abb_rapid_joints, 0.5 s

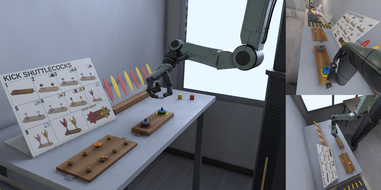R joints -17 -2 97 42 -92 -54, 361 248 929, -33 8 -94, 18 98 2, 13, tips 22 33 128, 23 76 131, 8 53 81, -13 50 72. Torso joints 832. Base. Camera -632 945 1344, 81 -49 -31, -52 -85 1
MoveAbsJ [-16.6,-1.7,97.4,42.4,-92.2,-53.5], vmax, fine, tool0;
g_MoveTo 12.5;
Set_thumb [22.5,33.1,128.5];
Set_index [23.3,76.3,131.3];
Set_middle [8.1,53.2,81.2];
Set_ring [-13.5,49.9,72.2];
Set_torso [832.5];
Set_base [0.0,0.0,0.0];

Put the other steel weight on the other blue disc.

MoveAbsJ [-16.6,-1.6,95.0,42.3,-90.5,-55.1], vmax, fine, tool0;
g_MoveTo 9.4;
Set_thumb [22.4,34.2,127.5];
Set_index [23.7,72.4,129.4];
Set_middle [8.1,53.2,81.3];
Set_ring [-13.5,49.9,72.3];
